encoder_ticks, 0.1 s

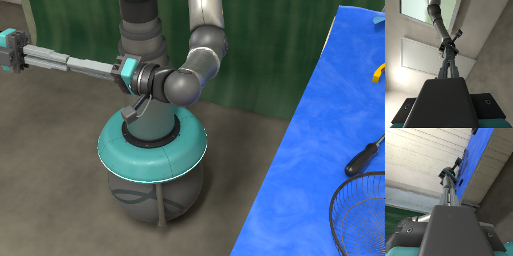R joints 90 38 -125 91 36 50 120, 417 42 208, -1 100 -1, 19 -1 -98, 6. L joints 24 15 7 87 104 -97 -134, 418 71 209, 1 -100 0, -40 0 -92, 6. Torso joints 188. Camera 1119 605 823, -68 -28 -68, -36 93 -2
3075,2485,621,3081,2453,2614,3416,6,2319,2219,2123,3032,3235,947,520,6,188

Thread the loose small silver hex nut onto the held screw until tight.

3073,2484,624,3078,2454,2614,3411,0,2322,2219,2121,3028,3236,943,519,21,188
